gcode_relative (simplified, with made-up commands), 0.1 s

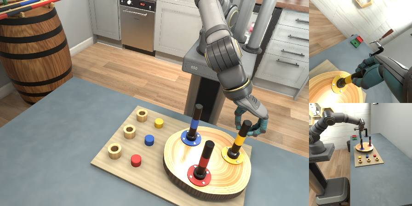R 539 195 175, 0 -1 -100, 4 100 -1, 15, tips 13 25 104, 20 52 104, 5 53 105. Base. Camera 1002 128 577, -71 -30 -64, -43 90 6

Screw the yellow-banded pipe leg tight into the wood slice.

G91 G1 X-0.3 Y0.5 Z-0.7 A-0.1 B0.0 C-11.6 S0.4
M100 (thumb) 0.0 2.6 -0.6
